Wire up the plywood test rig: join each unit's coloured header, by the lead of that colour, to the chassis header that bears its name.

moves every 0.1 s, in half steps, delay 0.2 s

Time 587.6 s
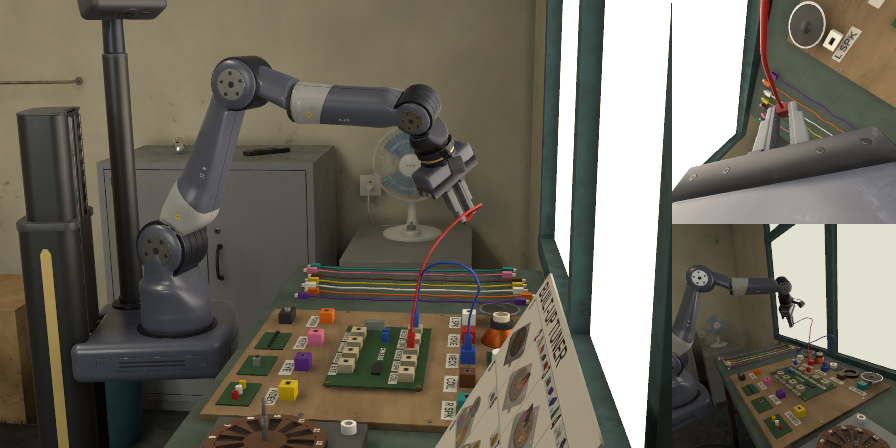C513 R559585639543586526431551449015e457523656

R488498396446466466500
R487508399444468467500
R488530415444472473500
R491552437448476477500
R497578467454480483500
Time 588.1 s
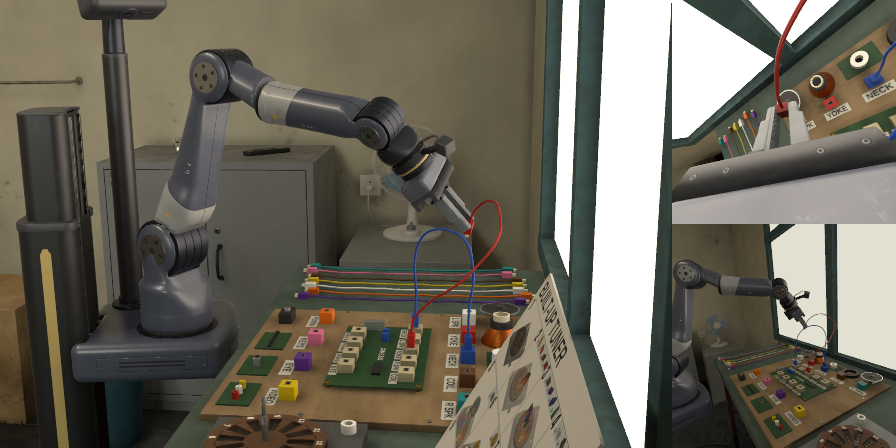C513 R555584611566575504469531410015e448520653

R499600490459484486500
R500606500473490492500
R497598500489496497500
R497576500496498498500
R499554499
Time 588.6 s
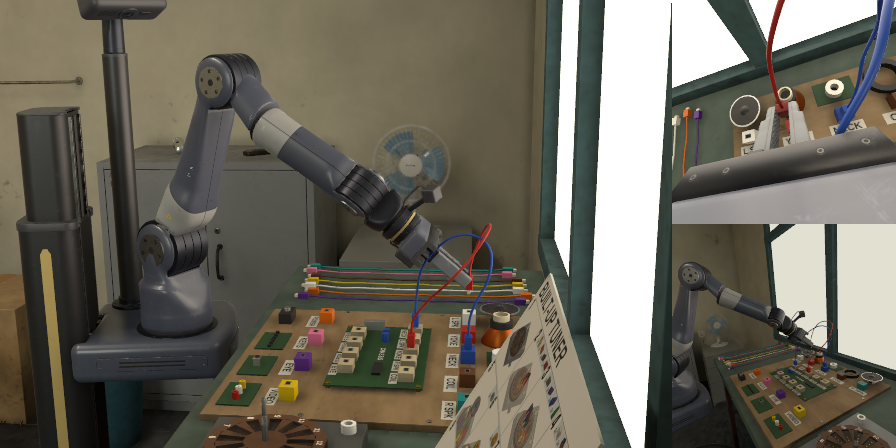C513 R555608604575565490485501401015e451522650

R500530500
R500514503
hold
hold
hold
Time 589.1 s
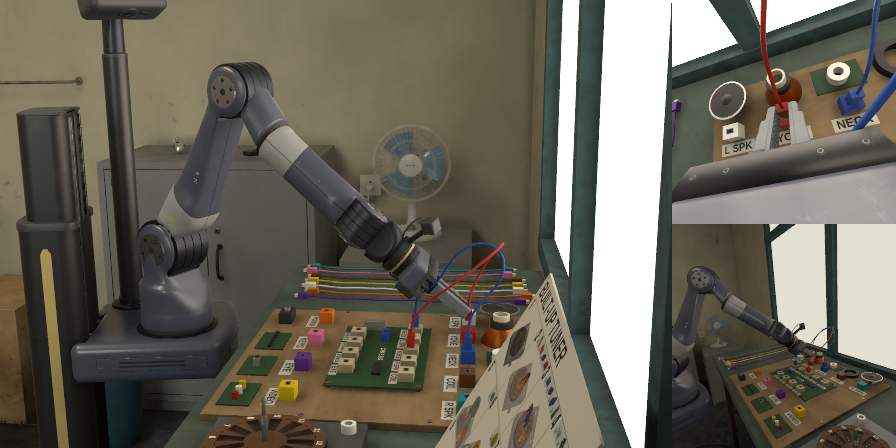C513 R555619604575565489486500401015e457526646

R499504501
R500510503
R500510503
R500506503
R499506501
R500510500
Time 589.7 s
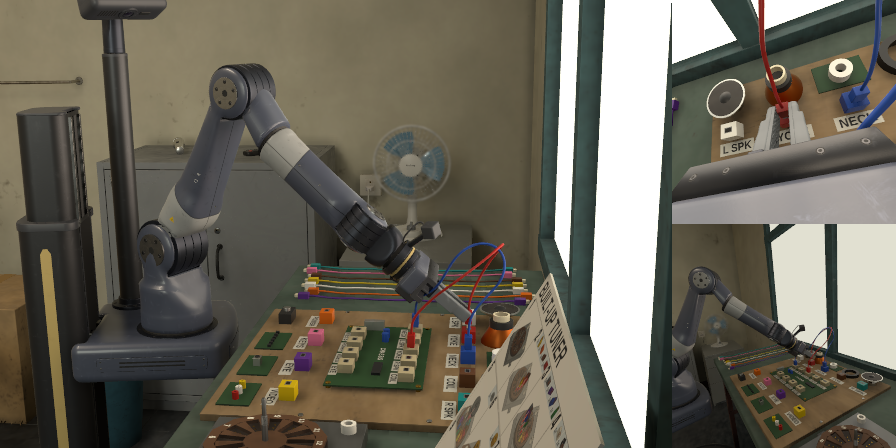C513 R555621605575565489486500401015e458526646

R499516499
R497522500
R497528500
R499532499500502503500
R499528499
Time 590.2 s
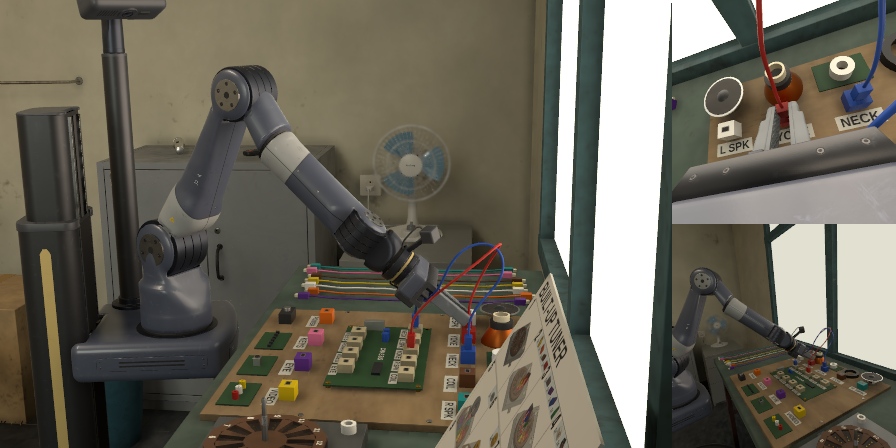C513 R555624605576564489486500401015e459527645

R499526499
R499518499
R497508500
R497502500
R497496500
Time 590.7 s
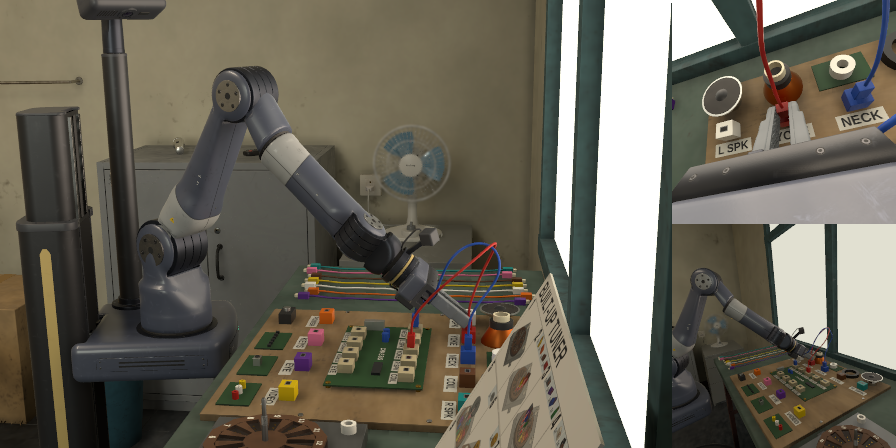C513 R555624605577563489486500401015e460528645

R497494500
hold
hold
R497494500500500500510
R497494500500500500509
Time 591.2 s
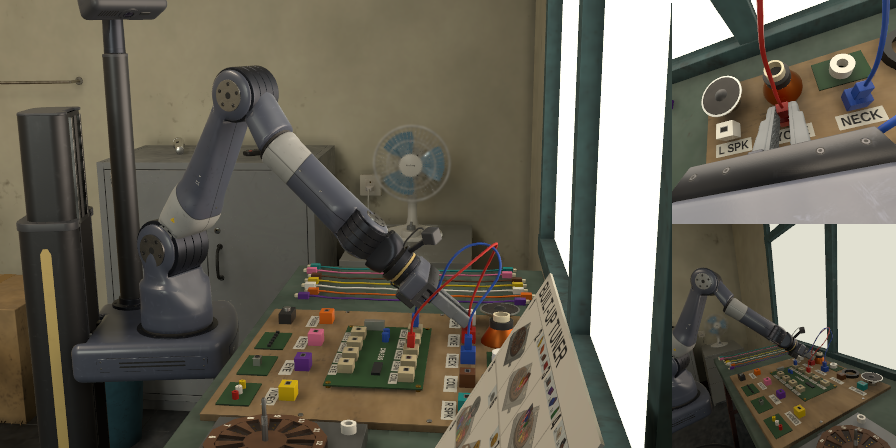C513 R555624605575565489485500401015e459527645

hold
hold
hold
hold
hold
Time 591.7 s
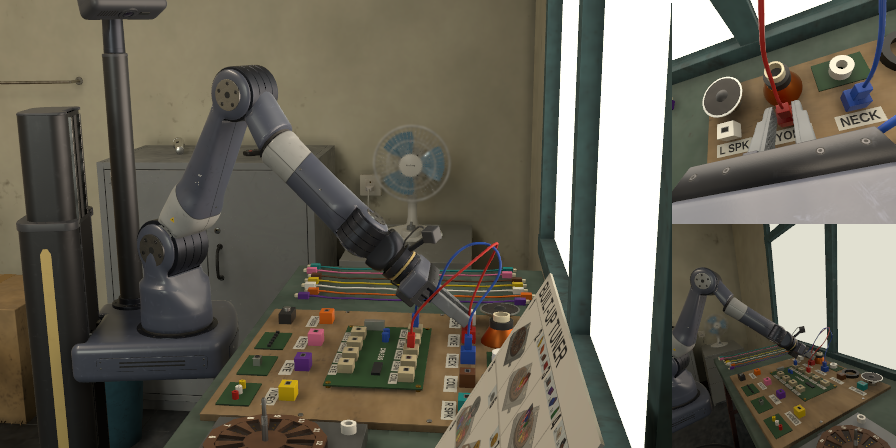C513 R555623605575565489485500401024e459527645

R493494501
R481482504
R459458506
R442434508
R440412510500500503500
R450402508501498507500
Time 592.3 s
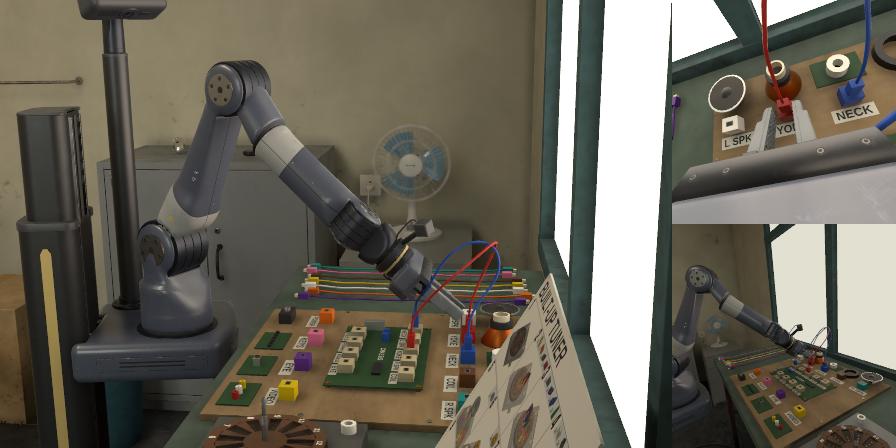C513 R550619605575565489485500401024e454524648

R469406510504498516500
R481416515505500526500
R473434536506500536500
R458450564507500545500
R445468585510500557500
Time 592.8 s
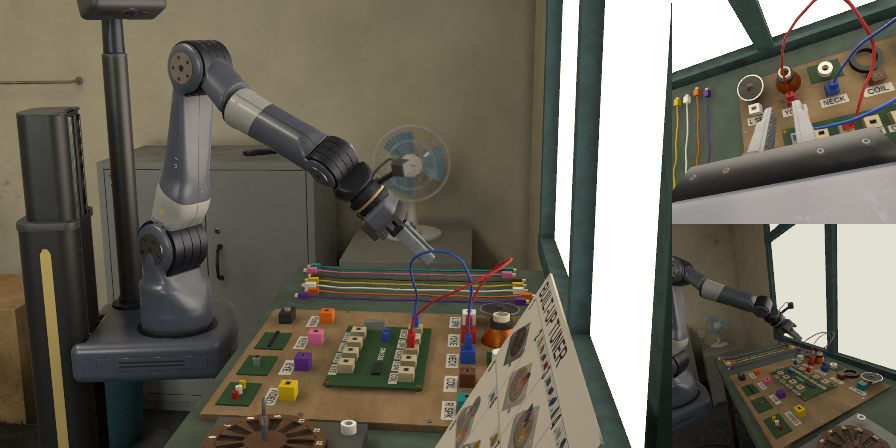C513 R539594609568573491486500401024e437515658

R436484599509500565500
R432496605509500568500
R432504605511500567500
R432512608511500567500
R432520608511500567500
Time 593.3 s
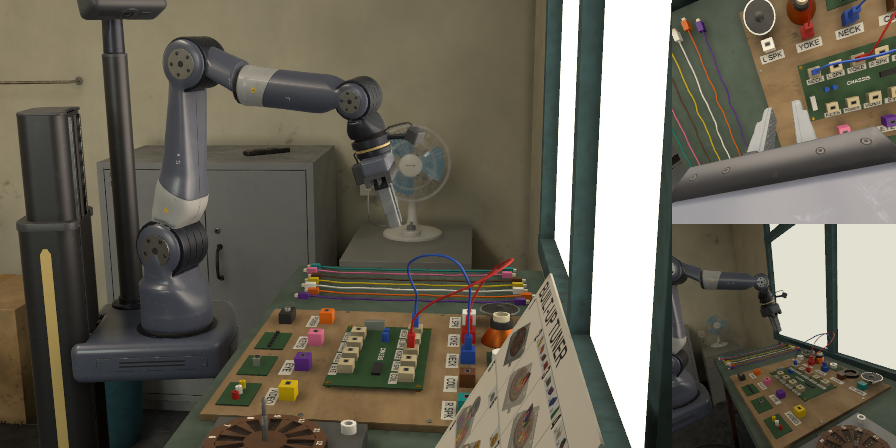C513 R524586632521598497485500401024e435514665

R433530604511500564500
R432540603512500563500
R432556594514500561500
R435572586512500560500
R443588570510500551500
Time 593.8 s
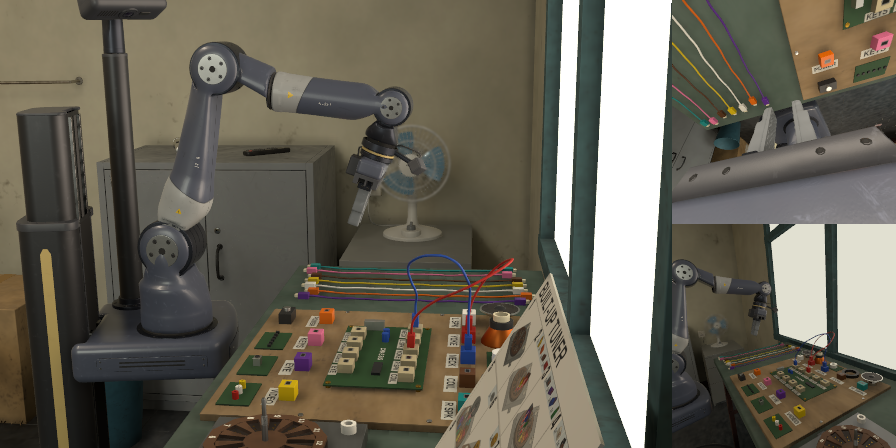C513 R506592660462592506484499401024e447517668

R447598558509500541500
R458596540506500524500
R468588525504500513500
R478568512503500509500
R486550505501500507500
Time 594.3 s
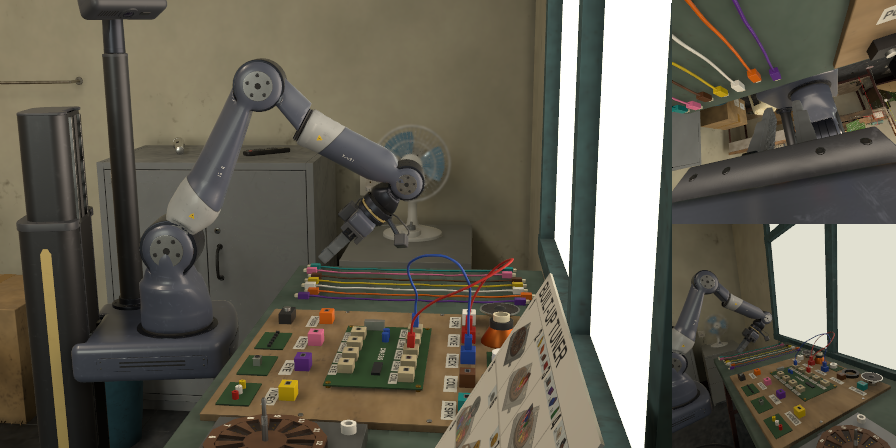C513 R491616677428568512484500401024e465526672

R493530501
R497514500
hold
hold
hold
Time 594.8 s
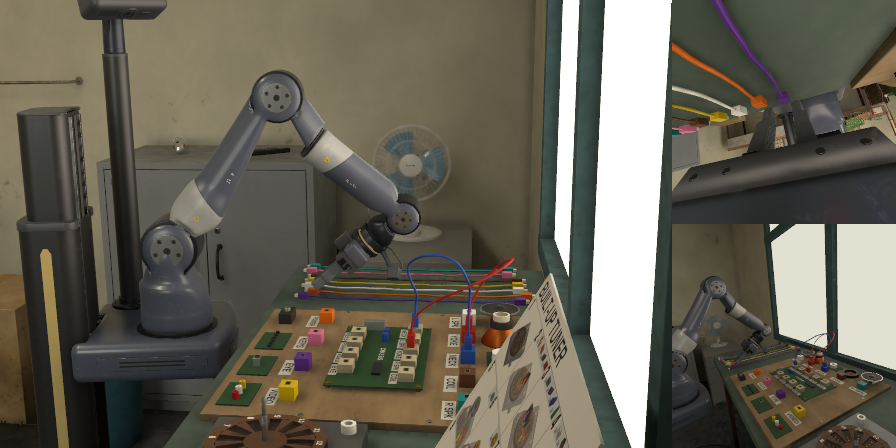C513 R488628679424564512484500401024e472531673

R494504500
R487510501501498499500
R480516502
R476518504
R477516502
R482512501
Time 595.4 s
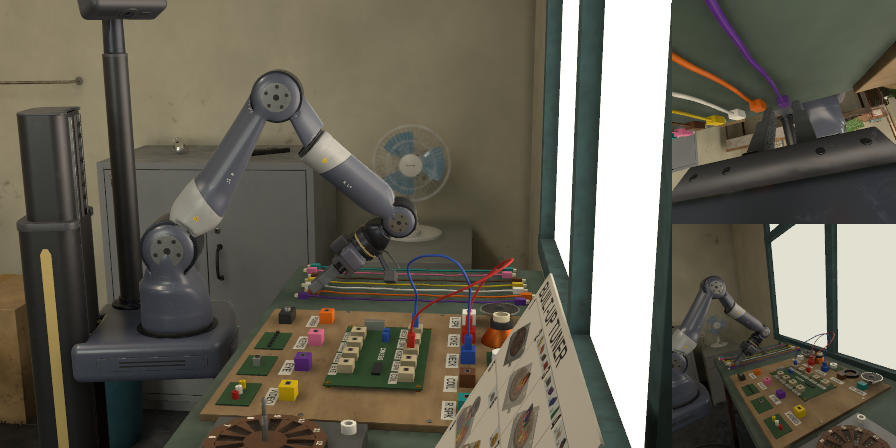C513 R485630680424564512485501401024e472530673

R487508501
hold
hold
R499500499500500500476
hold
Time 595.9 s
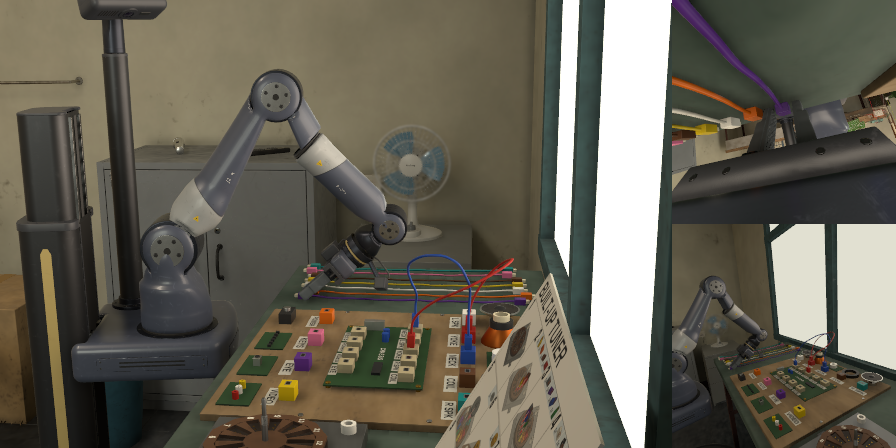C513 R481633680424564512485501401024e472530673

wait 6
R500502500
hold
hold
R500492500
R500478500
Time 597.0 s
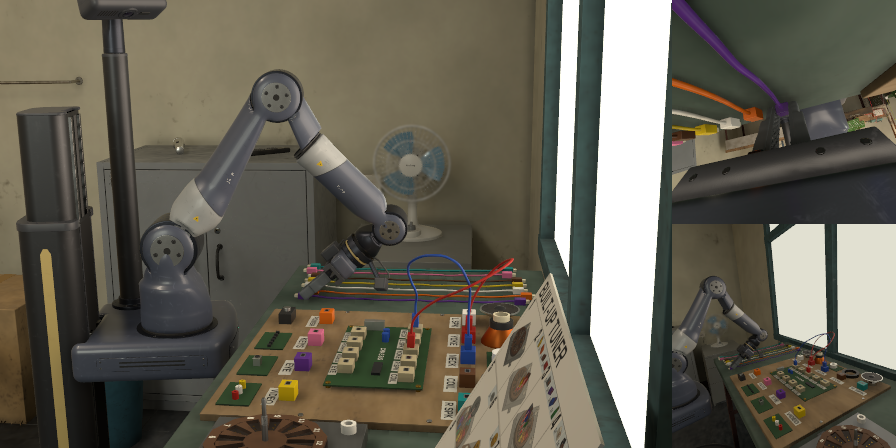C513 R481633680424564512485500401015e472531673

R497446500500500497500
R497412500499500493500
R494390500498500486500
R494380500498502480500
R494376500498502472500
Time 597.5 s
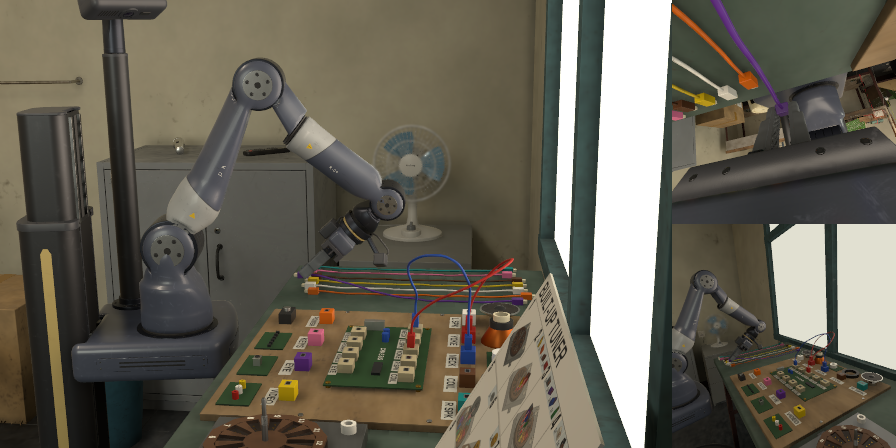C513 R481619680427568511485500401015e463525673

R493376498497502465500
R493378496496500460500
R495380489496500457500
R501396466494500462500
R509414439494500464500
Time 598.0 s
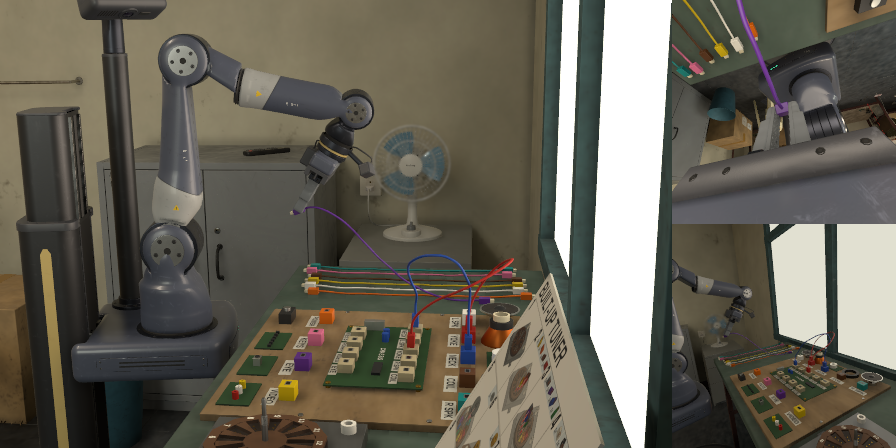C513 R480585680453588509484502401015e429513673

R515442414493498466500
R520468393490498466500
R525490383488500470500
R526506379491500473500
R526520379494500473500
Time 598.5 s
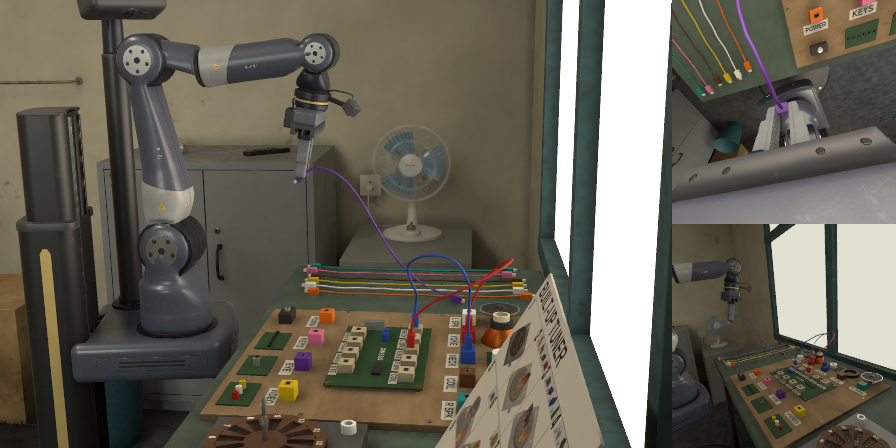C513 R483568658485599503485501401015e410512674

R526528379495500474500
R528534381495500472500
R528538381495500466500
R526540385495500463500
R528544383494500462500
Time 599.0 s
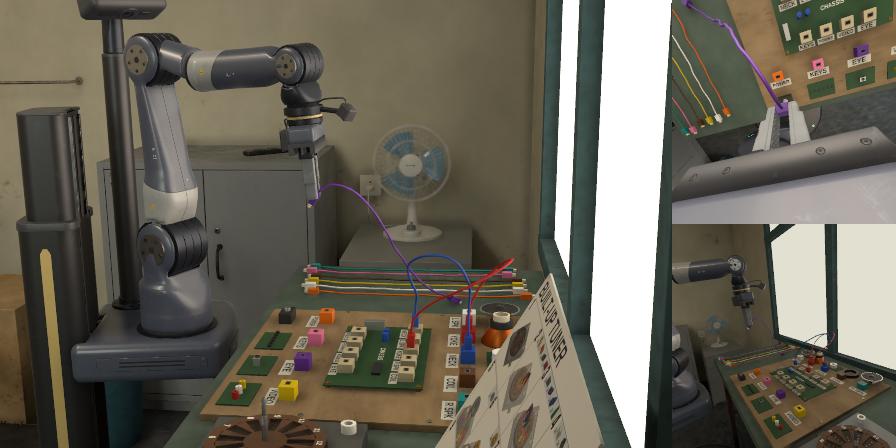C513 R490574626511599499485501401015e413512675

R528544383493500460500
R525546383493502460500
R525548386493502460500
R525554386493502463500
R524558392495502472500
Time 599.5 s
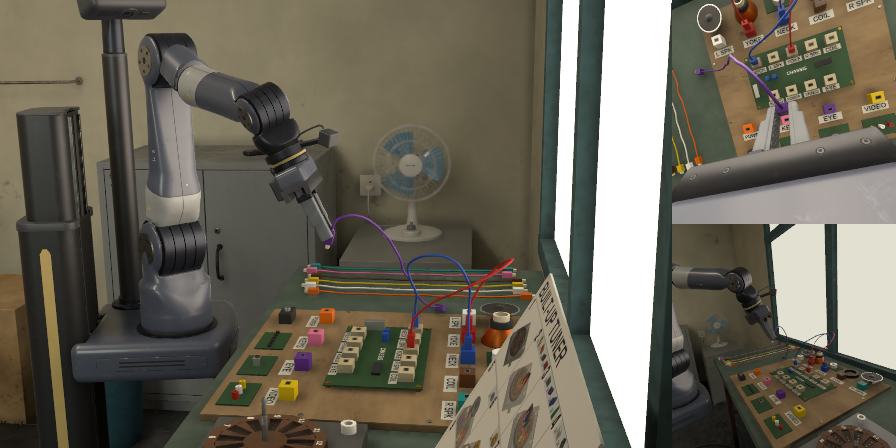C513 R497585595546589494486501401015e421512667

R521564403496500479500
R515572431498500486500
R508576465499502493500
R505580487
R500580497
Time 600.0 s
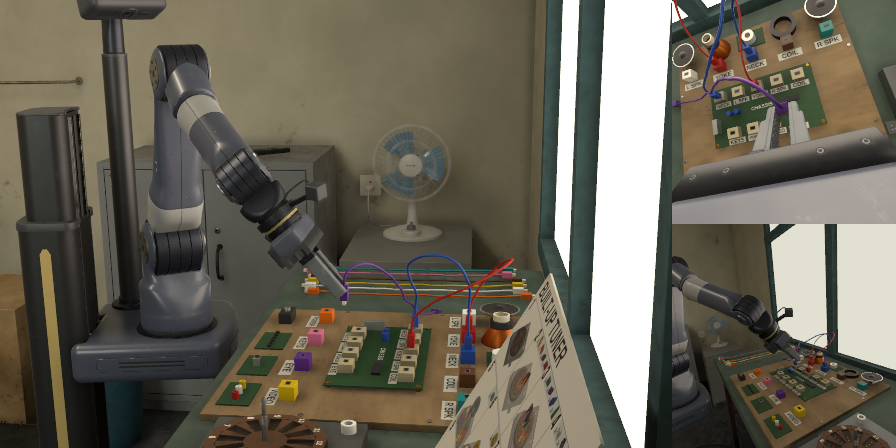C513 R502602571564577491486500401015e431517645

R500566500
R499548501
R499528501
R499514501
hold
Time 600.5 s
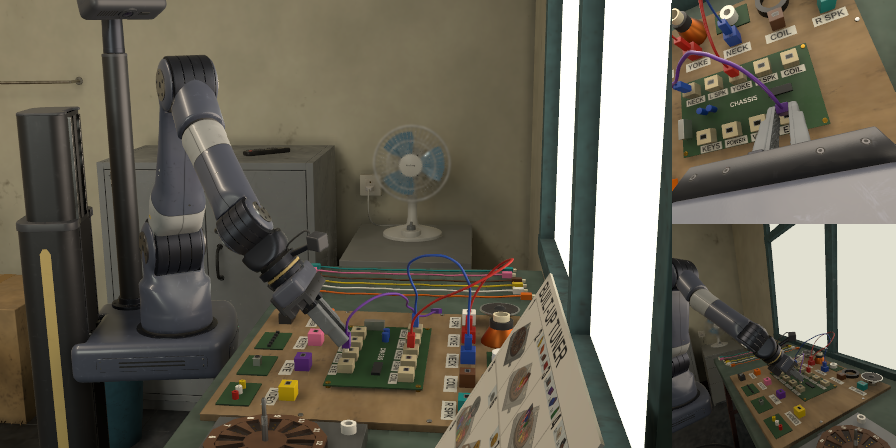C513 R502619570564576491485500401015e435522636

hold
hold
hold
hold
R501498501
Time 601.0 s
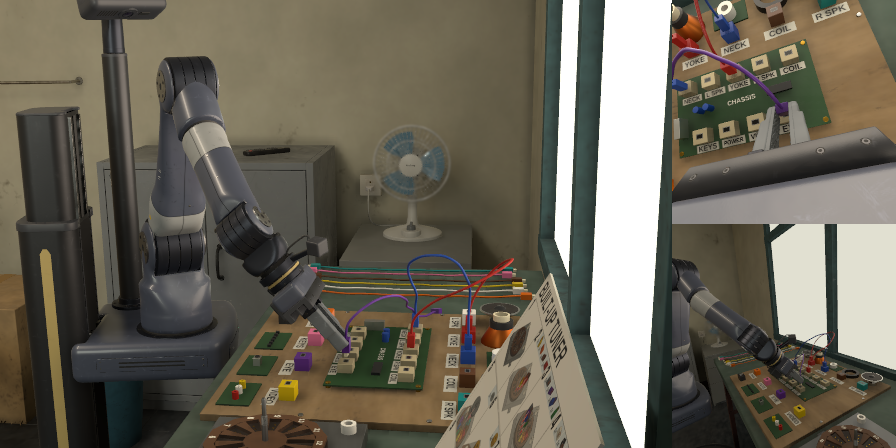C513 R502620570564576491485500401015e436522635

hold
hold
hold
R499504501
R497508503
R497510503
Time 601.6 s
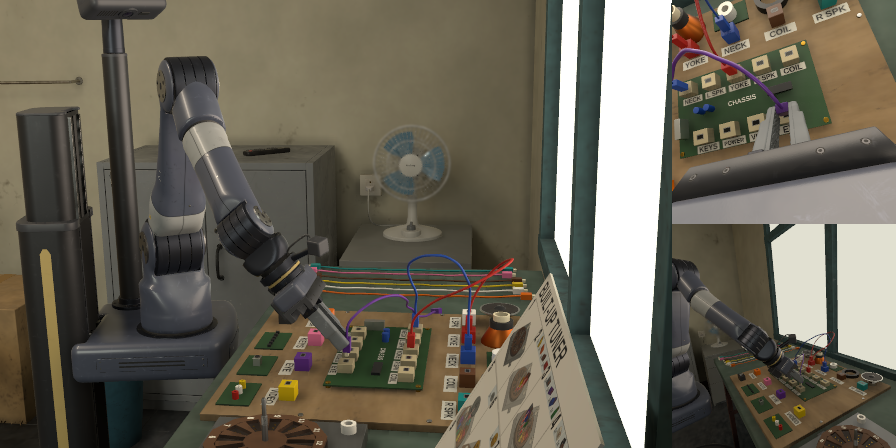C513 R502620570564576491485500401015e436522635

R499508501
R500508500
R500510500
R500516500
R501524501
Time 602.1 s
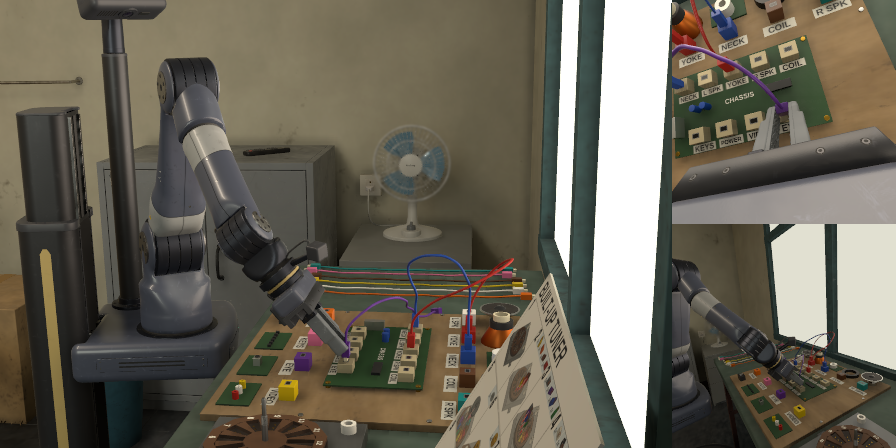C513 R502622570564576491485500401015e436523634

R501532501
R501536501
hold
hold
R500518500
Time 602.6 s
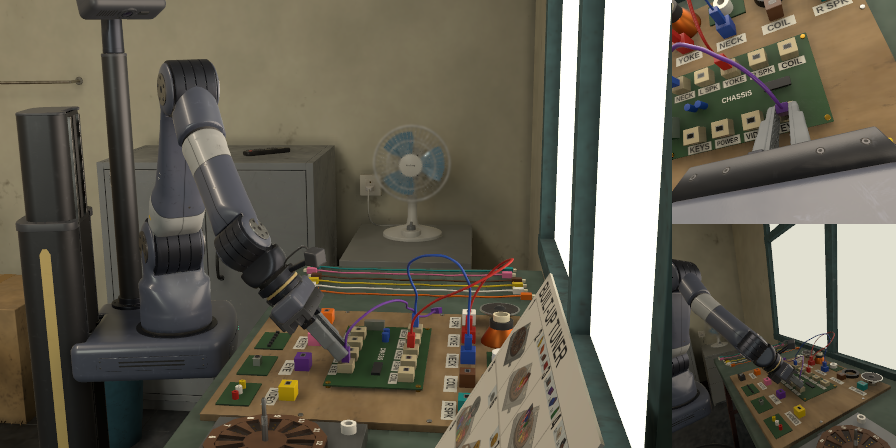C513 R502624570565575490485500401015e436524632

R501510501
R501502501
R501496501
hold
R499496501
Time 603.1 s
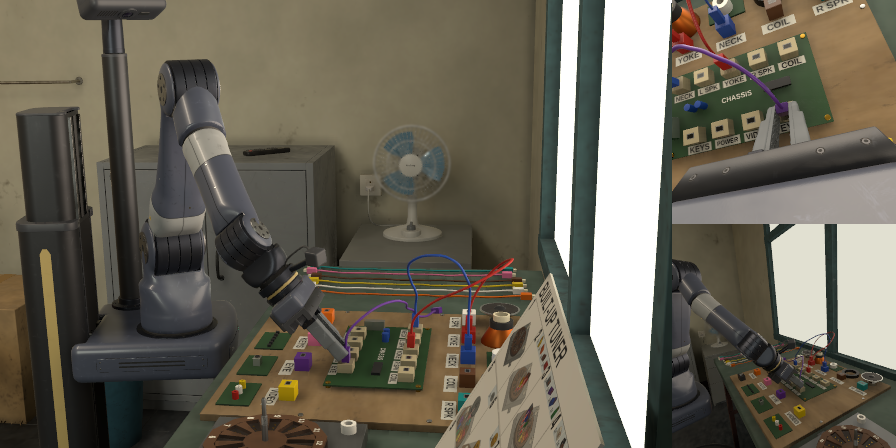C513 R502624570565576490485500401015e436524633

hold
hold
R499496501499498499510
R499496501499498499509
R499496501500500500500
hold
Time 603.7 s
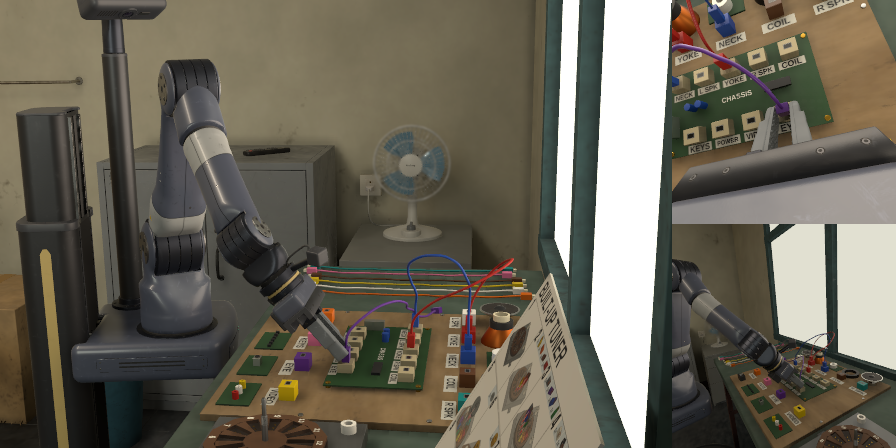C513 R502624570564576491486500401022e436524633

R499496501
R491490503
R476470504
R459442506
R450414508503502500500
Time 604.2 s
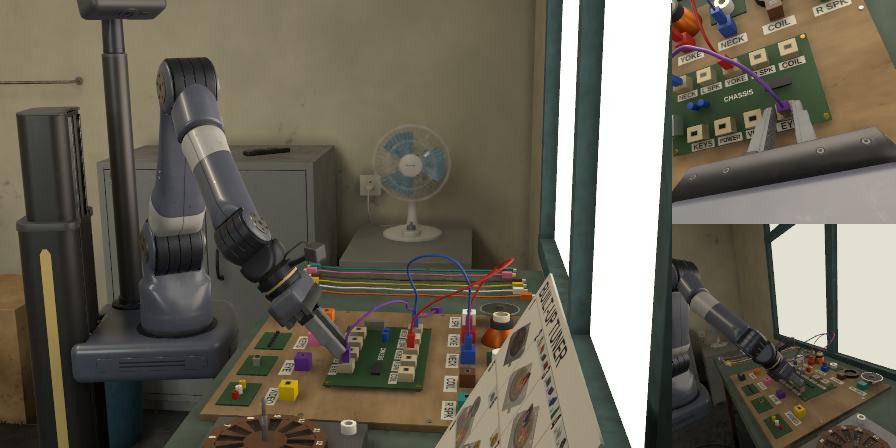C513 R500622570564576491486500401024e436523634

R452396507506504500500
R467394509513506502500
R490406512524512502500
R516428526535520505500
R541448549544526508500
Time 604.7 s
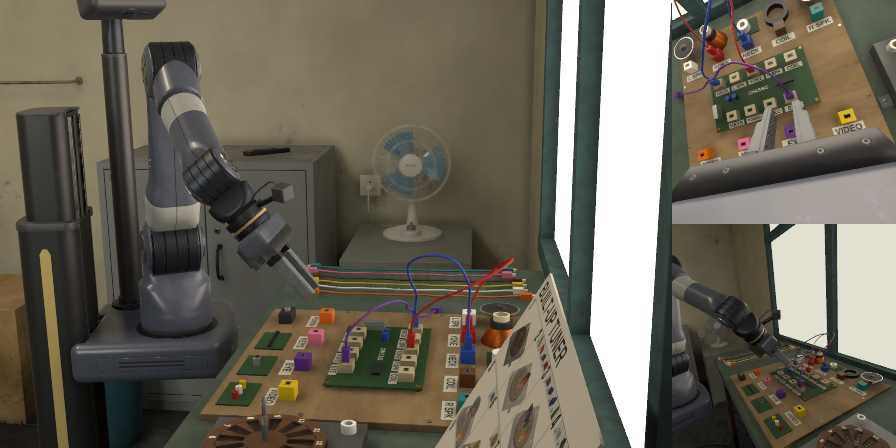C513 R490597573563577494481507402024e426516647

R556468568552530511500
R561482577556536516500
R564492580556538519500
R567498583556538521500
R565504581556538524500
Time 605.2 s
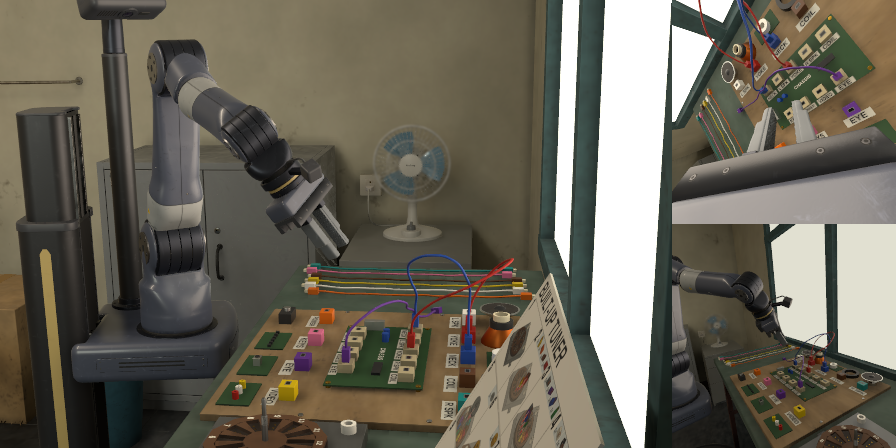C513 R502586588555582513452544424024e429515651

R565506581553540527500
R564510580551540531500
R564516580550540533500
R563524578547538535500
R561532580546538540500
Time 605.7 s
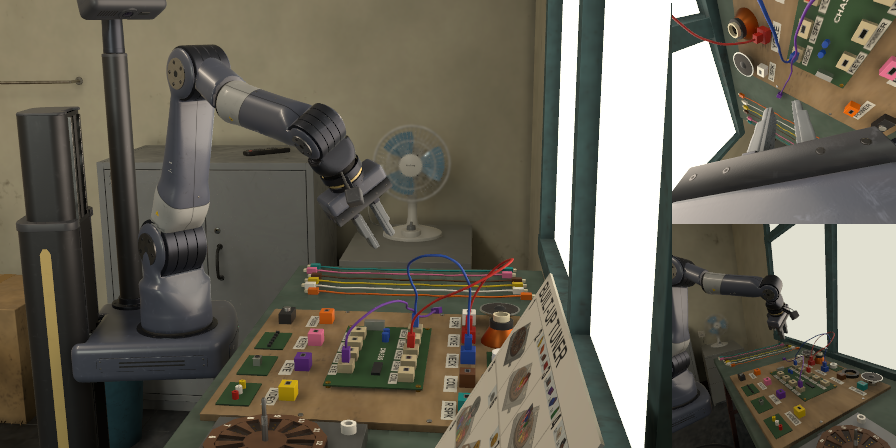C513 R521588611542583537419553475024e438518649

R559542577544538544500
R554554572543538545500
R549570567536532541500
R543584564526524533500
R534590553518516522500
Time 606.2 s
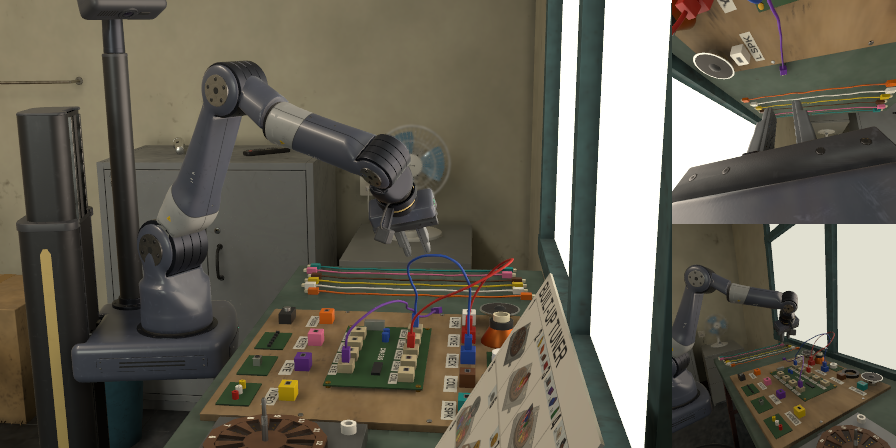C513 R537601632527577558404517523024e455525645

R523586539510508510500
R515574524503504503500
R507556516
R500536508
R500518503
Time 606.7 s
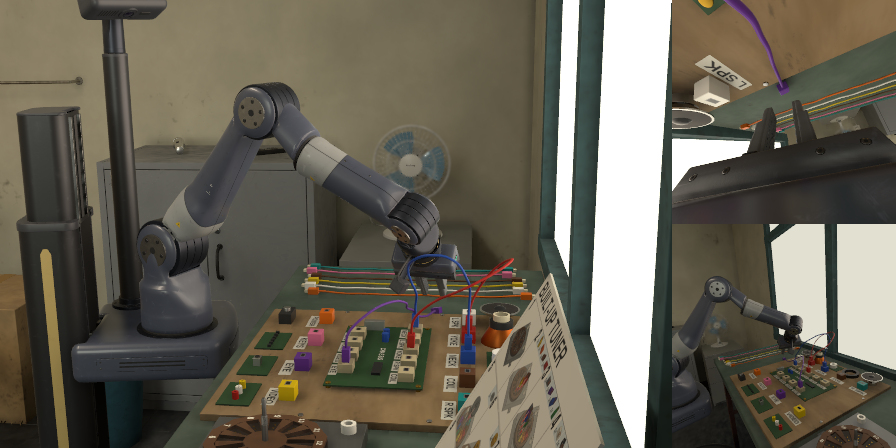C513 R545623643522574564406499534024e469535642

hold
hold
hold
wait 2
R497500500
hold
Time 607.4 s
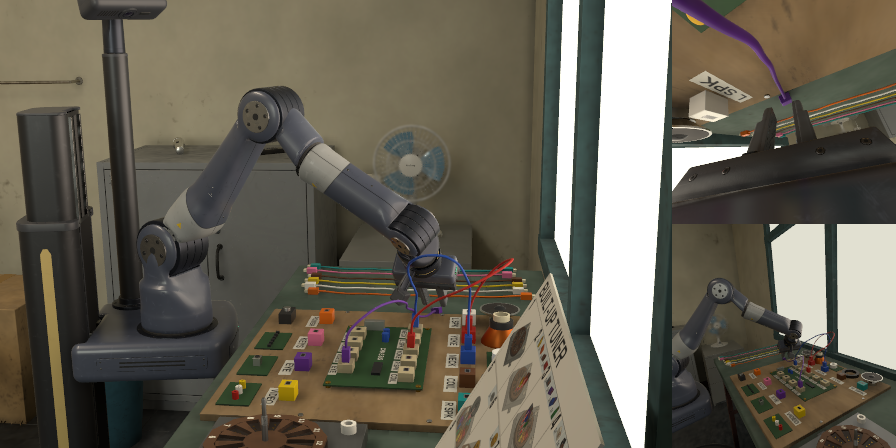C513 R545627644523574563406500534024e471537642

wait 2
R497502508493506496500
R495508515487510493500
R499514520489508494500
R507520519
R507520516
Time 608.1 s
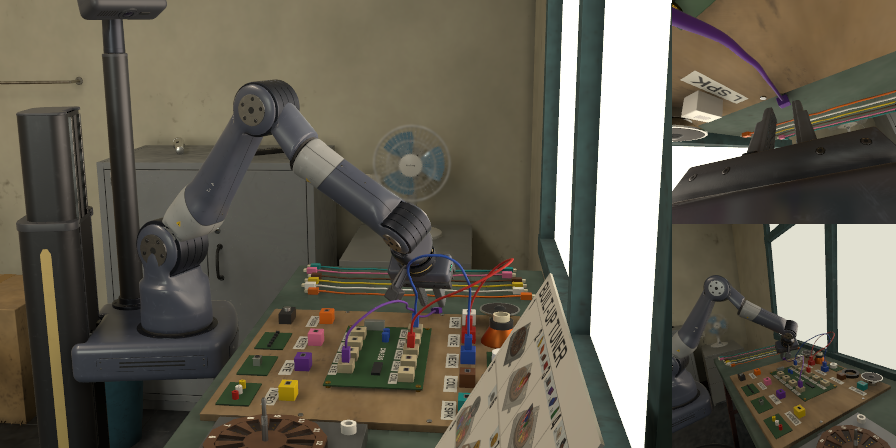C513 R544629646528577558407505538024e469534644

R504516513
R503510509
R501504504
hold
R499500501500500500476
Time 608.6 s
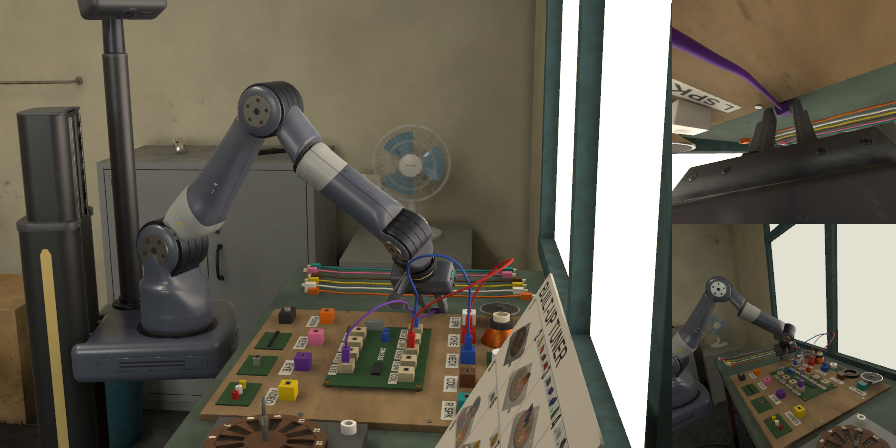C513 R546633649528577557408506538024e470535646

hold
hold
hold
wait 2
R499488499
R499474499
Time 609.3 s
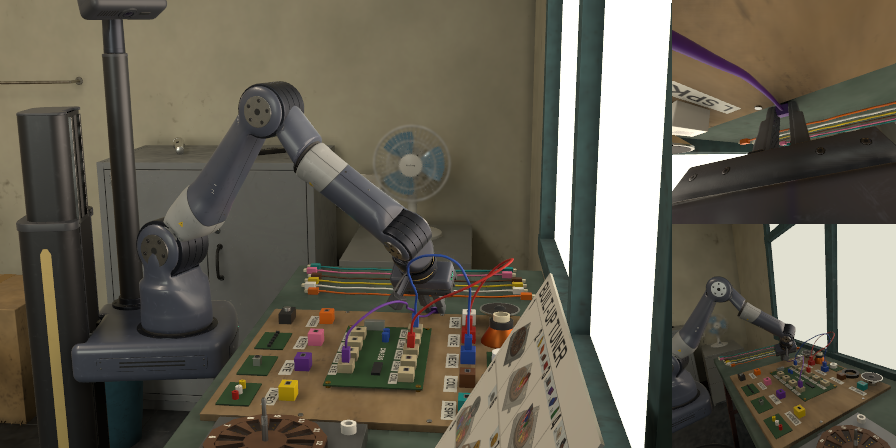C513 R546633649528577557408506538015e471535646

R499446501
R499416501499498499500
R497394500495494494500
R497384500490490487500
R495390494484484480500
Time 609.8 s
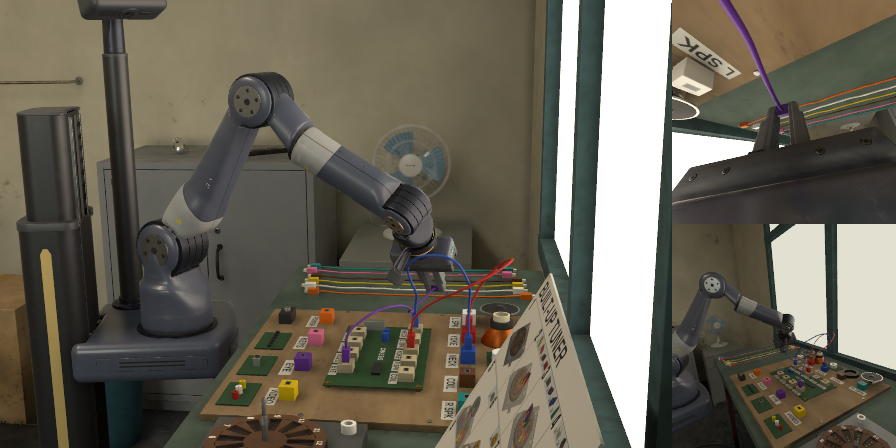C513 R546619649529578556407507537015e466530648

R486404485480478475500
R467420462473472471500
R448434439466468466500
R433450423461466465500
R428464414459464468500
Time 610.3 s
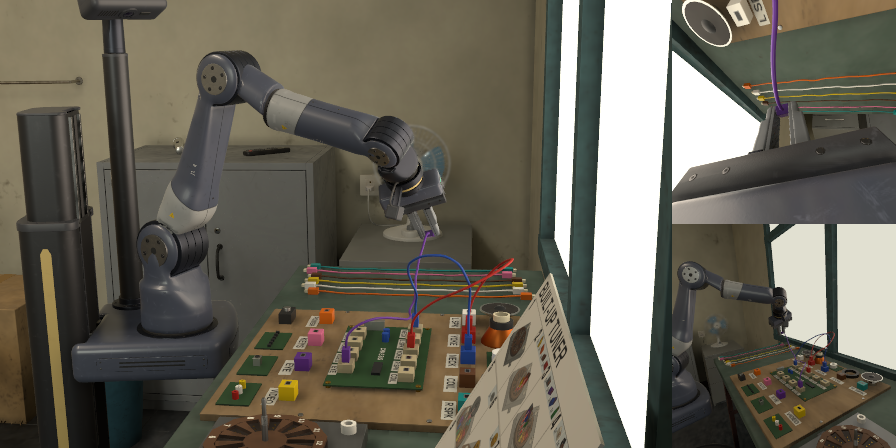C513 R541593643536581546407534514015e451521655

R423472410457460469500
R422478409454460472500
R425486409453462473500
R424488407451460474500
R422492406450460479500
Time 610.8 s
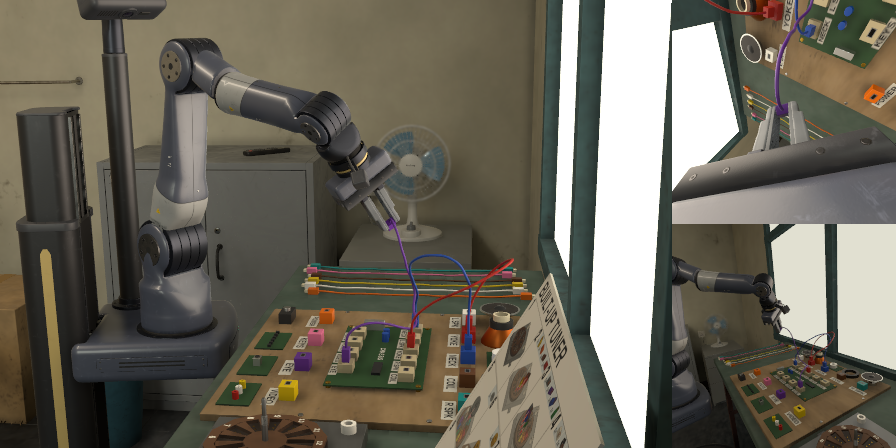C513 R521584619548583528425556464015e434515658

R424496407448462480500
R424500407447462481500
R422506406445462486500
R425518411448464489500
R433528417451468491500
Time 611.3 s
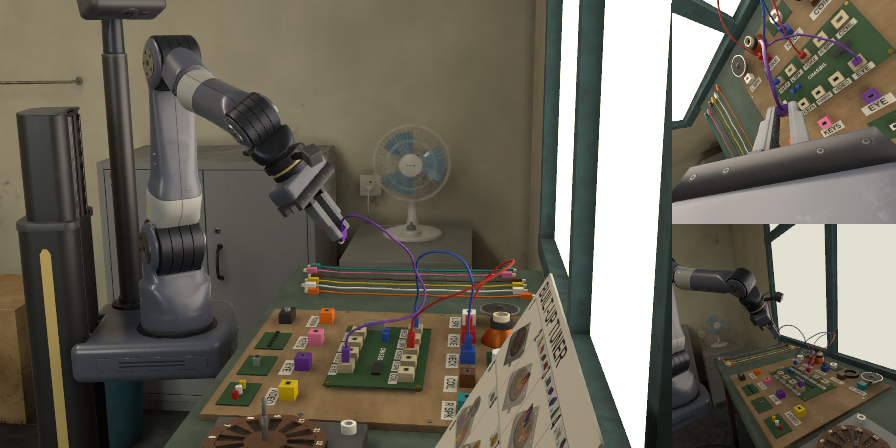C513 R499582594558581508458538417015e425513660

R450546438459474495500
R471562464470482498500
R488584484479488498500
R497600494483490499500
R499598499
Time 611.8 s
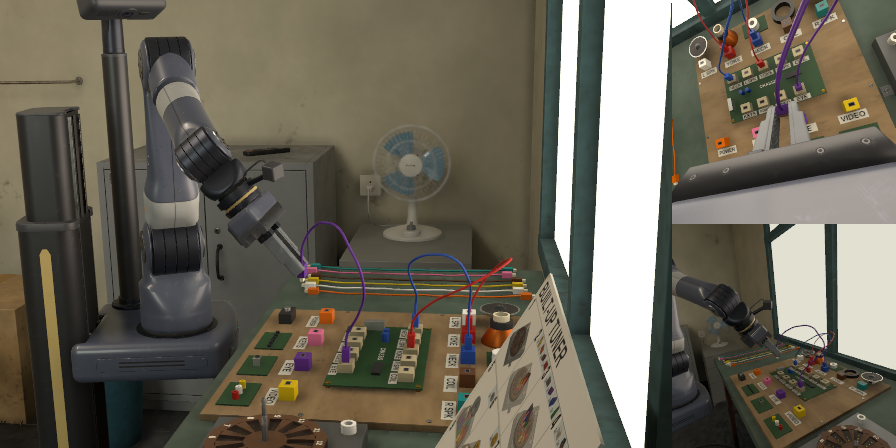C513 R485594577563578493483505402015e423514655

R500586500497498500500
R500568500
R500546500
R500526503
R500510503
